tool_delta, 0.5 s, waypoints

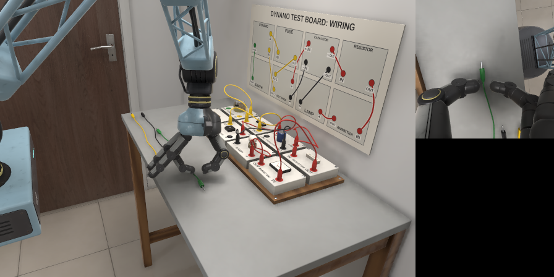R -23 469 717, -2 96 -27, -98 -7 -19, 17, tips 0 -21 158, 30 123 159, 0 19 160, -30 125 157. Camera 503, 0 46 89, 100 0 0

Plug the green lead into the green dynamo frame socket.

R506496530504501485499t500499500i500503497m500500500r500500500
